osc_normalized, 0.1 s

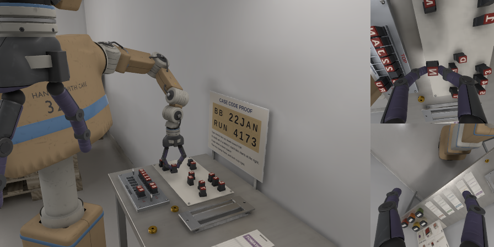R 338 -371 481, 0 0 -100, 0 100 0, 126, tips 0 -74 146, 0 74 147. L 228 433 84, 1 0 -100, 81 58 1, 17, tips 0 18 145, 0 -15 146. Base. Camera 580 -618 630, -26 92 -30, 96 28 0

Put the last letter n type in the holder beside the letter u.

[0.000, 0.000, 0.000, 0.000, 0.000, 0.000, -1.00, 0.000, 0.000, 0.000, 0.000, 0.000, 0.000, -0.096, -0.111, 0.003, 0.002, -0.006, 0.032, 0.97, 0.000, 0.000, 0.000, 0.000, 0.000, 0.000, 0.000, 0.000, 0.000]
